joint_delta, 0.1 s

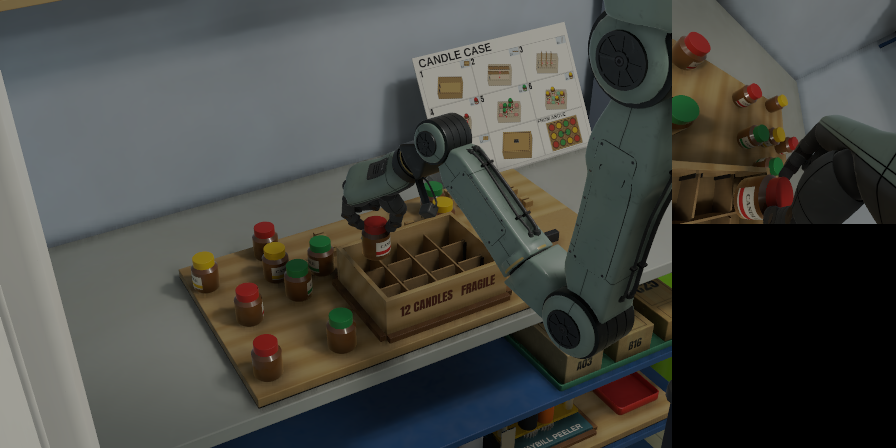R joints 6 1 123 9 -80 -48, 573 -31 1005, 25 -34 -91, 82 57 1, 20, tips 20 29 148, 21 82 150, 8 54 77, -13 51 68. Torso joints 754. Base. Camera -394 895 1860, 64 -55 -54, -68 -74 -5

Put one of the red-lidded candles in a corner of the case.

R586506492538492446485t501514497i502485497m500500500r500500500 B500500500
